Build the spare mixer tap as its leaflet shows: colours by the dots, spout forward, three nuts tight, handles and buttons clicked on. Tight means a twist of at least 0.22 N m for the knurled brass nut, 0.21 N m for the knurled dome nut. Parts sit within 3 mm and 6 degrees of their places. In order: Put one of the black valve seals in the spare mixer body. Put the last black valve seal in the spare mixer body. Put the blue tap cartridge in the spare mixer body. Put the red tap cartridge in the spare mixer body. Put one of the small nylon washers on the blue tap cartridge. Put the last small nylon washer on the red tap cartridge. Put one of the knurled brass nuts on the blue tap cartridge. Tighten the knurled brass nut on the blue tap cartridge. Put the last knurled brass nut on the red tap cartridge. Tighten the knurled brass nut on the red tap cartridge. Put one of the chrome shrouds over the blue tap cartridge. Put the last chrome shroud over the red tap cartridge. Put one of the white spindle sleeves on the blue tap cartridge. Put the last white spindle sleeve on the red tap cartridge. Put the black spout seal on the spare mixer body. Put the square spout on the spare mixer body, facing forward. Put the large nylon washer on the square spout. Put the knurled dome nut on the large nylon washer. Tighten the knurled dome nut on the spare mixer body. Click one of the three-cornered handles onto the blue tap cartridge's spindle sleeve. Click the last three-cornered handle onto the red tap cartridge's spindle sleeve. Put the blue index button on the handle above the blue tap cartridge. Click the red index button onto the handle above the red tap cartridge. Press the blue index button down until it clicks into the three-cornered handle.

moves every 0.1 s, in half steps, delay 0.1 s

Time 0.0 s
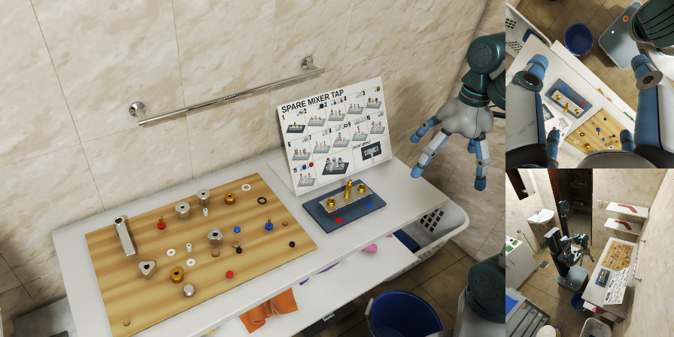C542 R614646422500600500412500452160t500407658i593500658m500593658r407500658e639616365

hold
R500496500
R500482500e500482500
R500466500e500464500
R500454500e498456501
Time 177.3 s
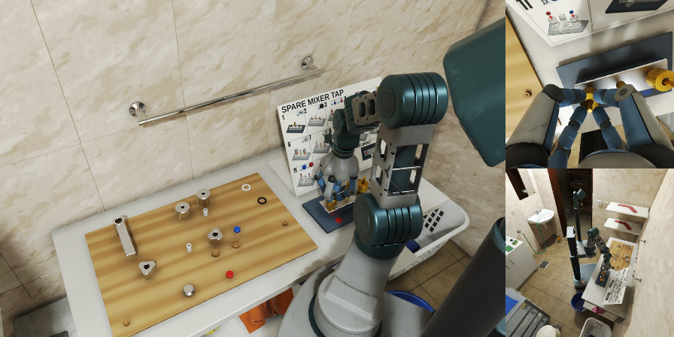C542 R563708455500600501579501439022t500479658i521500658m500520657r480500658e572595402

R502506499500568500500t500502499
R500506497500528500500i500500501r500500499
Ri499500500
hold
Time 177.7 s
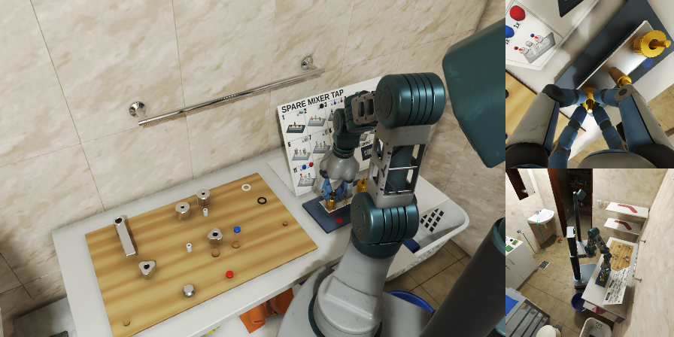C542 R563708455499600500548501412021t500480657i521500658m500520657r480500658e571595402

R500504497499500498500m500499501
R500494497r501500500
R500484497500494500500i500500499
R500486500500456500500
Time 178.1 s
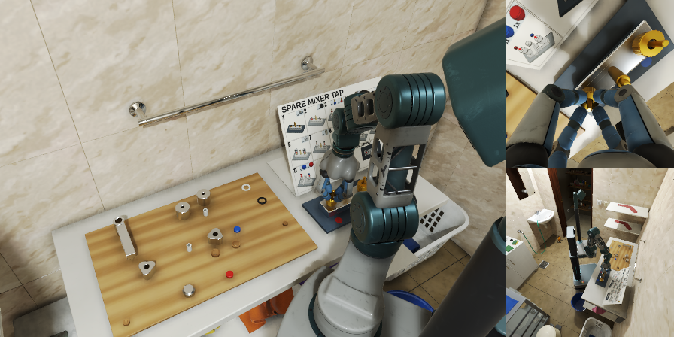C542 R563707455500600500549500413019t500481657i520500658m500519658r480500657e571595402

R500494500500412500500t500499500m500501499
R500500500500392500500
R500500500500388500500
R500498500500386500500e517502503
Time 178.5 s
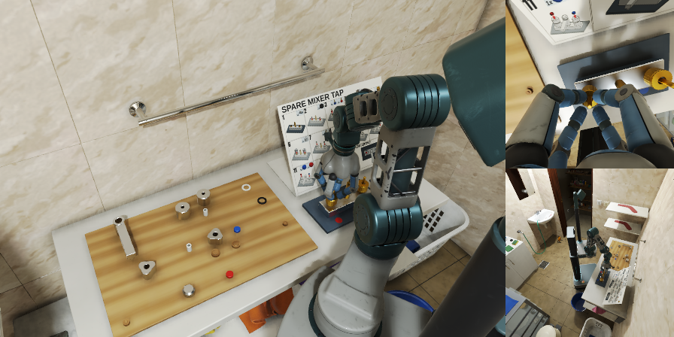C542 R563706455500600500591500458021t500480657i520500657m500520657r480500657e573595400

R500500500500386500500
R502500499500388500500
R500500500500388500500
R498500501500386500500
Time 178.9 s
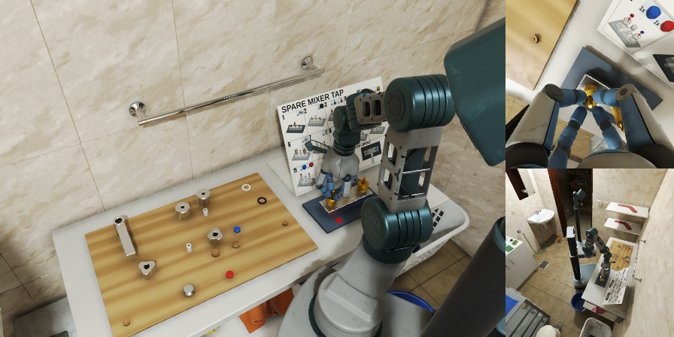C542 R563706455500600500592500539021t500480657i520500657m500520657r480500657e575595401

R500500500500388500500
R500500500500388500500
R500500500500388500500
R500500500500386500500e511506502
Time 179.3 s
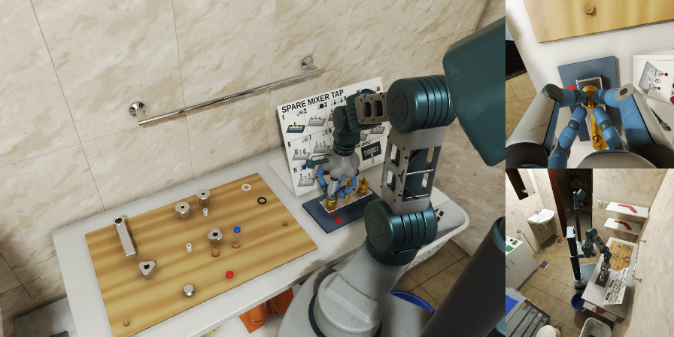C542 R563706455500600500533500594021t500480657i520500657m500520657r480500657e577595401

R500500500500386500500
R500500500500388500500
R498500501500388500500
R500500500500386500500
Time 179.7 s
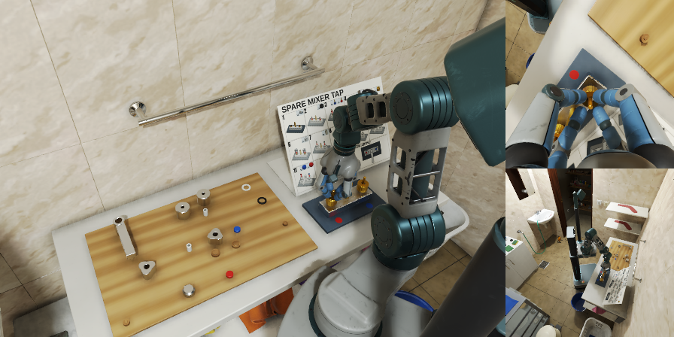C542 R563706455500600500453500588021t500480657i520500657m500520657r480500657e578596400

R502500499500386500500
R499500498500388500500
R497500500500388500500
R500500500502388499500
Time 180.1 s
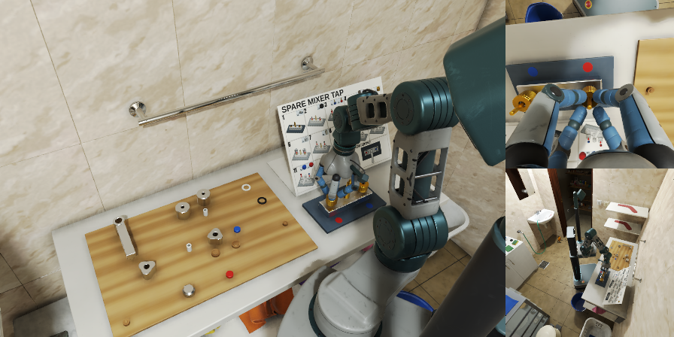C542 R563706455499600500403499524021t500480657i520500657m500520657r480500657e579596401

R502500499502386499500
R500500500500386500500e506506498
R500500500500388500500
R500500500500388500500
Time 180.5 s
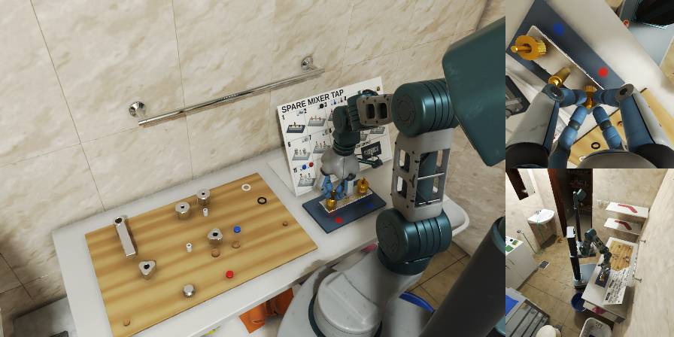C542 R563706455500600500417500444021t500480657i520500657m500520657r480500657e580597400

R498500501502388499500
R500500500500386500500
R502502499500394500500
R500512500500434500500
